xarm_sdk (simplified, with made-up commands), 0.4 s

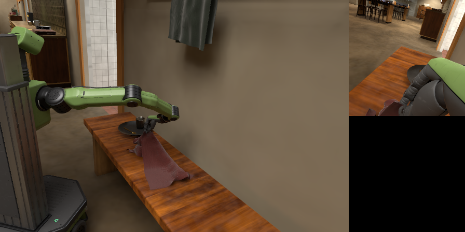R 374 -511 151, -14 39 -91, 68 70 19, 0, tips 16 42 123, 19 56 126, 4 53 124, -13 50 122. Camera -913 -886 796, 92 15 -37, 19 -98 7
arm.set_servo_cartesian([374.2, -510.9, 150.6, 168.2, -21.5, 140.2])
arm.set_gripper_position(0)
arm.move_thumb(15.9, 42.0, 122.6)
arm.move_index(19.3, 56.2, 125.6)
arm.move_middle(3.8, 52.7, 124.2)
arm.move_ring(-12.6, 49.8, 121.6)

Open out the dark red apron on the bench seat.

arm.set_servo_cartesian([372.4, -503.9, 151.7, 167.5, -22.4, 141.7])
arm.move_thumb(18.1, 62.1, 113.6)
arm.move_index(19.4, 40.4, 119.3)
arm.move_middle(4.5, 48.2, 122.1)
arm.move_ring(-12.6, 48.8, 121.6)
